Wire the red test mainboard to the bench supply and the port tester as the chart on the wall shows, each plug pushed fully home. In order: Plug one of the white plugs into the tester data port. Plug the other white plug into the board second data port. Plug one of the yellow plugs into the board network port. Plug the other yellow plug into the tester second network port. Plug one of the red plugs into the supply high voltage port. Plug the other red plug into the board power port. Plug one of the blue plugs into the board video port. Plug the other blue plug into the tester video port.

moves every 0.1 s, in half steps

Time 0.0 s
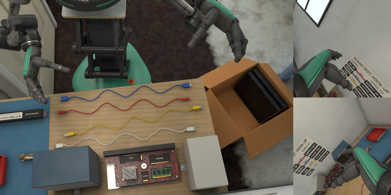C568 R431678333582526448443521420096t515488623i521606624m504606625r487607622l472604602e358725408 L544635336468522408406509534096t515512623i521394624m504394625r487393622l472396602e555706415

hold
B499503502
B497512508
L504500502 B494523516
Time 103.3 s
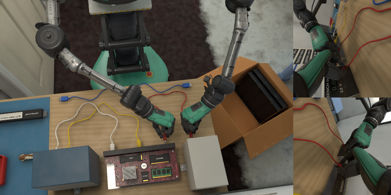C568 R520736307511581442599495511001t515534624i516556626m507545563r490543556l478542551e423685376 L543737311505581441599505516001t514465625i516444626m507455562r490457556l478458551e586677419

hold
Ri502486495
hold
hold
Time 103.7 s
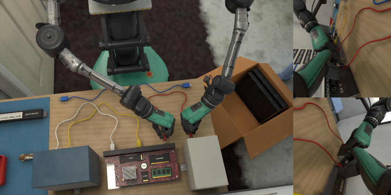C568 R520736307511581442599495511001t515534624i516556626m507545563r490543556l478542551e423685376 L543737311505580441599505515001t514465625i516444626m507455562r490457556l478458551e586677419

hold
R500500500 L500498498t502486496m500500501
R500502498 L500498496
R502502496 L500500494
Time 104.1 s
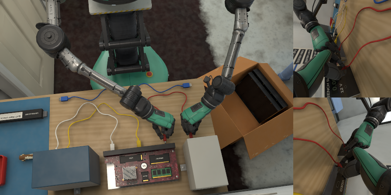C568 R520736306511581442599495511001t515534624i516556626m507545563r490543556l478542551e423686377 L543737311505580441599505515001t513465625i516444626m507455563r490457556l478458551e586677419

R502500494 L500500494
R500500494 L502500492
R500500492 L502500492
R500500490 L502500490t503484495i503515494
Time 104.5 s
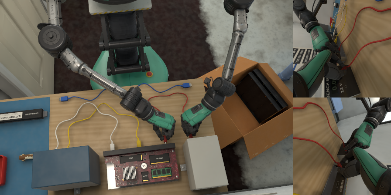C568 R521736305511581442599495511001t515534624i516556626m507545563r490543556l478542551e424686377 L543738310505581441599505515001t513465625i516444626m507455563r490457556l478458551e585678418

R500500490 L502500488500500500500t503481493i503518492
Rt501516495i503483493 Lt503478492i504520491
R498502492t501519493i504480491 Lt503475491i504522490
Rt501522492i504477490 Lt504473489i505524489
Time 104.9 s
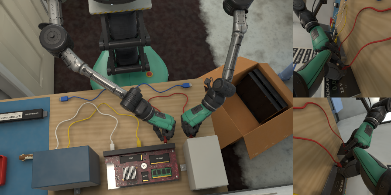C568 R521736305511581442599495511001t515534624i516555626m507545563r490543556l478542551e425686377 L543738309505581441599505515000t513465625i516445625m507455563r490457556l478458551e585678417

Rt501525490i505476488 Lt504470487i505526486
Rt501528489i505473487
Rt502529488i505472486
hold
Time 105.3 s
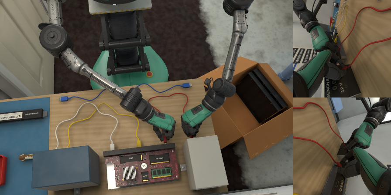C568 R521736305511581442599495511000t515535624i516555626m507545563r490543556l478542551e425686377 L544738309505581441599505515000t513465625i517445625m507455563r490457556l478458551e585678417

R500500494t502528488
hold
R498502490 L500502490
R498504486 L500502488
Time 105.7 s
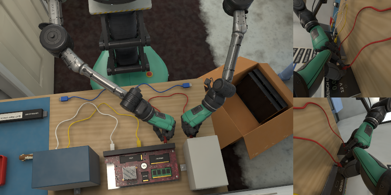C568 R521736304511581442599495511000t515535624i516555626m507545563r490543556l478542551e425686377 L544738309505581441599505515000t513465625i517445625m507455563r490457556l478458551e584678417

R498502486 L500500486
R498498486 L500496486
R498502486 L500500486
R498506486 L502506486
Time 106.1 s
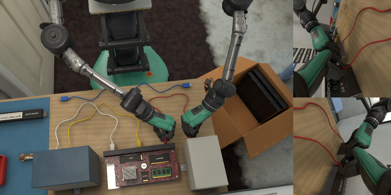C568 R521736304511581442599495511000t515535624i516555626m507545563r490543556l478542551e426687377 L544737308505581441599505515000t514465625i517445625m507455563r490457556l478458551e584678416

R498504484 L502504484
R498500484 L502498484
R498504484 L502500484
R498508484t500528488 L502506482
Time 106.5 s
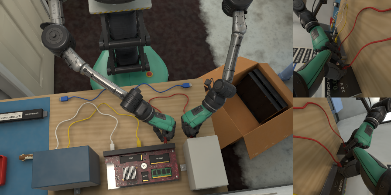C568 R521736304511581442599495511000t516535624i516555626m507545563r490543556l478542551e427687377 L544737308505581441599505515000t514465625i517445625m507455563r490457556l478458551e584678416

R498504482 L502504482
R498500482 L502498482
R498504480 L502502482
R498508480 L502506480
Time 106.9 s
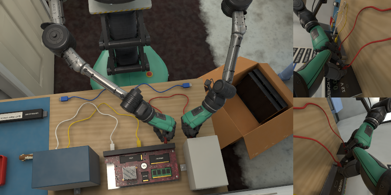C568 R521736304511581442599495511000t516535624i516555626m507545563r490543556l478542551e427687377 L543737307505581441599505515000t514465625i517445625m507455563r490457556l478458551e583679415

R496506480t502528488
R496502480 L502500484
R496504478
L504502486
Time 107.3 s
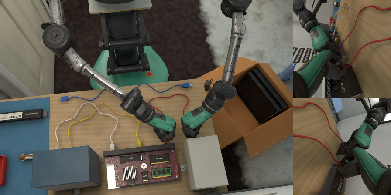C568 R521736303511581442599495511000t519535624i516555626m507545563r490543556l478542551e428687377 L543737307505581441599505515000t515465625i517445625m507455563r490457556l478458551e583679415

R496506486 L504502490
R496504490 L502502492
L502500492
L502500492
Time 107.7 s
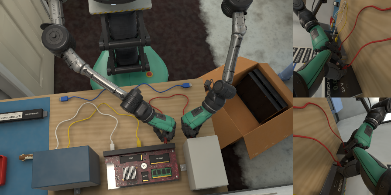C568 R521736303511581442599495511000t519535624i516555626m507545563r490543556l478542551e427687377 L543737307505581441599505515000t514465625i517444625m507455563r490457556l478458551e583679415

hold
hold
R494508492
R492510492
R492506490
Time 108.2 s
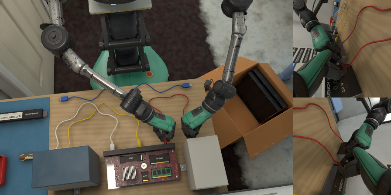C568 R521736304511581442599495512000t518535624i516556626m507545563r490543556l478542551e426687377 L543737307505581441599505515000t514465625i517444625m507455563r490457556l478458551e583679415

R494500488
R494504488
R494508486
R494506486
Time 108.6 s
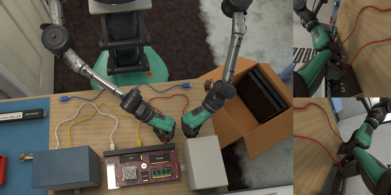C568 R521736303511581442599495512000t518535624i516556626m507545563r490543556l478542551e427687377 L543737307505581441599505515000t514465625i517444625m507455563r490457556l478458551e583679415

R494500484
R494502484
R494508484
R494506484
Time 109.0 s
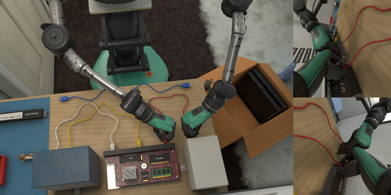C568 R521736303511581442599495512000t518535624i516556626m507545563r490543556l478542551e427687377 L543737307505581441599505515000t514465625i517444625m507455563r490457556l478458551e583679415

R494502482
R494504482
R494508482
R496506484
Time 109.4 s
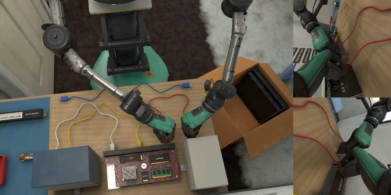C568 R521736302511581442599495512000t518535624i516556626m507545563r490543556l478542551e428687377 L543737307505581441599505515000t514465625i517444625m507455563r490457556l478458551e583679415

R494502486t502528488
hold
R496504486
R496504490
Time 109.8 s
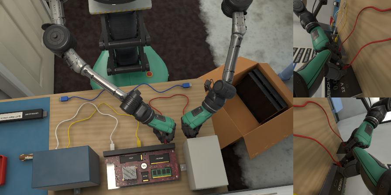C568 R521736302511581442599495512000t518535624i516556626m507545563r490543556l478542551e428687377 L543737307505581441599505515000t514465625i517444625m507455563r490457556l478458551e583679415

R494504494
hold
hold
hold
R498502496t501514495i503485494 L502500496t501485495i502514495
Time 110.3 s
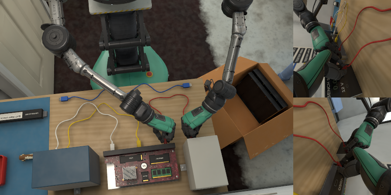C568 R521736302511581442599495512000t518535624i516556626m507545563r490543556l478542551e427687377 L543737307505581441599505515000t514465625i517444625m507455563r490457556l478458551e583679415

R500500498t500499500i500499500 L502500498t500501500i500501500
R500500498i500501500e498492498 Li500499500
Rt500499500i499502500 Lt500502500i499499499
Rt500499500 Lt500501500i500498500
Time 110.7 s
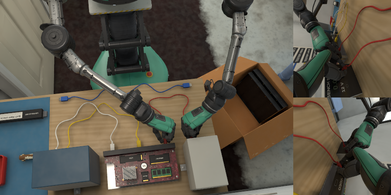C568 R521736302511581442599495511003t518533624i516558626m507545563r490543556l478542551e427686377 L544738307505581441599505515003t514467625i517442625m507455563r490457556l478458551e584679416

Rt500498500i499502500 Lt500502500i500498500
Rt499492500i499508499m500499504r500498504l500499503 Lt500506500i498493500m500501504r500500503l500501503
R500498502t498494500i499509499r500499504 Lt500505500i498493500m500502507r500501504
Rt498497500i499506499m500499508r500498507l501498506 Lt501503500i498495500m500502508r500502507l501502506
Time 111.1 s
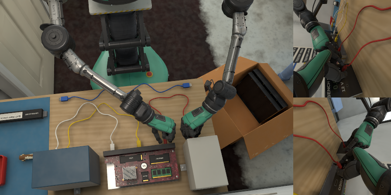C568 R521736302511581442599495511012t517528625i515564625m507544565r490542559l478541553e427686377 L544737307505581441599505515010t514471625i516436625m507456566r490458558l478459553e584679416

Ri500501500m499500505r500500504l500499504 Lm500500503l500501503
R500496502i500499500r500500504l500500503 L498496502m500500502r500500504
R498480506m500500502r500500502l500500502 L498480508m500500502r500500502l500500502e506482504
R492464514500502500500m500500502r500500502 L498464514500498500500r500500502
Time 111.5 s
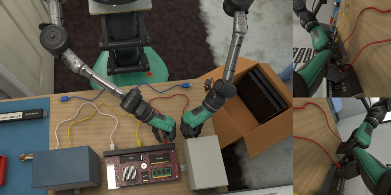C568 R521735303511581442599495511012t516528624i515566625m506544570r490541563l478540557e426685377 L544736307505581441599505515011t515472625i515434625m507457571r490459564l478460556e584677416

R463460525500512500500m500500502 L497460530500486500500m500500502
R435468537500524500500m500500502r500499501l501500501 L497468546500474500500m500499502r500500502l500500502
R419476540500530500500m500500502r500499501 L493474552500470500500r500501501
R415482542502532500500m500500502 L493480552500468500500e517436532
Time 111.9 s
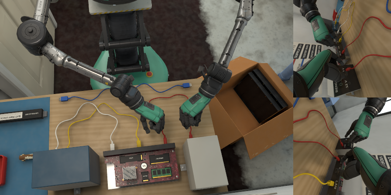C568 R507727311501580440600495494012t516528624i515566625m506543573r490540565l479540559e410679376 L543729317516580443594505533012t515472625i515434625m507457573r490460566l478460559e590668424

R417488538502534500500r500500501l500499501 L495488548500468500500e511442528
R421492534500532500500r500500501 L495492544500470502500m499500501e511468528
R425494534500532500500 L495496542502470502500e515500530
R421498538502534502500 L497498544500464500500e517518530
